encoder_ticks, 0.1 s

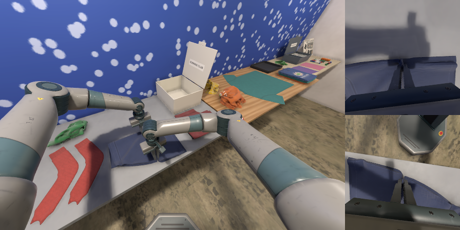R joints 71 4 -97 98 69 -85 66, 473 100 18, 0 0 -100, -51 86 0, 8. L joints 91 29 -122 85 93 -59 -94, 654 205 17, 0 0 -100, 51 -86 0, 8. Torso joints 729. Base. Head 0 43. Camera 138 1 679, 73 0 -68, 0 -100 0
2852,2094,948,3163,2838,1082,2795,8,3079,2378,663,3019,3108,1380,980,8,729,0,0,2048,2048,2536

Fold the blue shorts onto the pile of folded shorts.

2850,2093,947,3160,2840,1082,2793,4,3077,2377,661,3017,3106,1381,980,5,728,0,0,2048,2047,2537
